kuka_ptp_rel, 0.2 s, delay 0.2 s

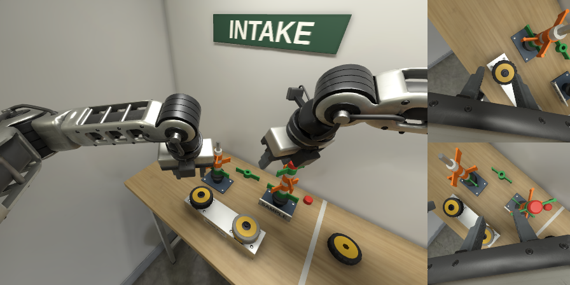R joints 107 29 -99 112 -96 69 53, 442 -24 1065, 34 22 -92, 54 -84 0, 49. L joints 77 46 -76 128 -113 103 100, 394 174 1010, 29 13 -95, 40 -92 0, 50. Torso joints 454. Base. Camera 123 26 1341, 76 24 -61, 30 -95 0

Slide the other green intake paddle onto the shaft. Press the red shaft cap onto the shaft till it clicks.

R: PTP_REL {A1 -2.50, A2 6.49, A3 -2.43, A4 2.17, A5 -5.69, A6 -1.74, A7 1.22}
L: PTP_REL {A1 -0.99, A2 -8.39, A3 -0.55, A4 -11.05, A5 -0.86, A6 -1.11, A7 1.77}
